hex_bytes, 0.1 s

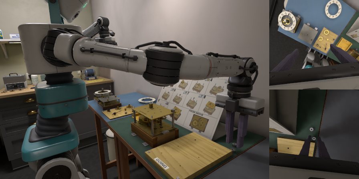R 330 317 496, 0 100 0, 49 0 -87, 24. L -185 40 1054, 0 100 0, 92 0 -40, 128. Base. Camera 357, -1 21 98, 100 7 0

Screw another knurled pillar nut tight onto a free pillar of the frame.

8017FF829800800800CFA800800800800800800000800800800
